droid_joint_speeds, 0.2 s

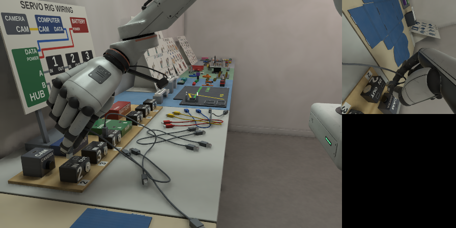R joints -10 38 94 -92 -40 34, 755 239 102, 56 4 -83, -3 100 3, 0, tips 35 56 175, 31 87 178, 8 53 98, -14 52 85, -30 52 80. Torso joints 584. Base. Camera 396 795 344, 21 -94 -28, -98 -22 1

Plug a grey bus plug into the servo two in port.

[-0.03, 0.12, -0.26, -0.48, 0.03, 0.59, 1.00, 0.000, 0.000, 0.000, 0.000, 0.000, 0.000, 0.000, 0.000, 0.000, 0.000, 0.000, 0.000, 0.000, 0.000, 0.000, 0.000, 0.000, 0.000, 0.00]
